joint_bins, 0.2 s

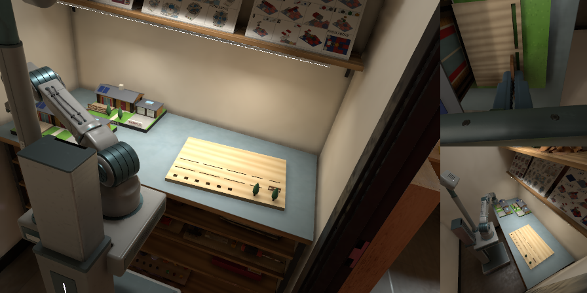R joints -73 64 -13 50 9 58 -28, 349 666 62, 11 11 -99, -99 -2 -11, 3. Torso joints 547. Base. Camera -570 -437 854, 82 17 -55, 29 -94 15

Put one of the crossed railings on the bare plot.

127 128 128 129 128 127 130 0 128 128 128 128
